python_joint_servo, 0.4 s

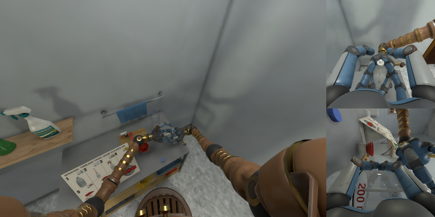R joints 33 30 -54 33 114 -99 -80, 579 -97 133, -16 99 1, 69 11 71, 4, tips 0 -18 174, 5 -4 173, -4 6 173, -20 2 171. L joints 73 14 -104 93 89 -42 56, 587 -152 235, 28 -94 -18, -62 -32 71, 55, tips 0 37 179, 37 0 179, 0 -38 179, -38 0 179. Torso joints 574. Base. Camera 116 -13 1038, 67 -9 -74, -14 -99 0
right.servo_j([0.581, 0.522, -0.934, 0.576, 1.981, -1.730, -1.404])
right.gripper.move(0.004)
right.move_thumb(0.000, -0.018, 0.174)
right.move_index(0.005, -0.004, 0.173)
right.move_middle(-0.004, 0.006, 0.173)
right.move_ring(-0.020, 0.002, 0.171)
left.servo_j([1.266, 0.246, -1.818, 1.615, 1.559, -0.740, 0.983])
left.gripper.move(0.055)
left.move_thumb(0.000, 0.037, 0.179)
left.move_index(0.037, 0.000, 0.179)
left.move_middle(0.000, -0.038, 0.179)
left.move_ring(-0.038, 0.000, 0.179)
torso.move(0.574)
base.move(0.000, 0.000, 0.000)

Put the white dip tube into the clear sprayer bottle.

right.servo_j([0.585, 0.521, -0.936, 0.582, 1.977, -1.727, -1.400])
right.gripper.move(0.000)
right.move_thumb(0.000, -0.008, 0.168)
right.move_index(-0.013, 0.000, 0.161)
right.move_middle(0.000, -0.013, 0.160)
right.move_ring(-0.009, 0.000, 0.166)
left.servo_j([1.398, 0.373, -1.953, 1.747, 1.557, -0.722, 1.097])
left.move_index(0.038, 0.000, 0.179)
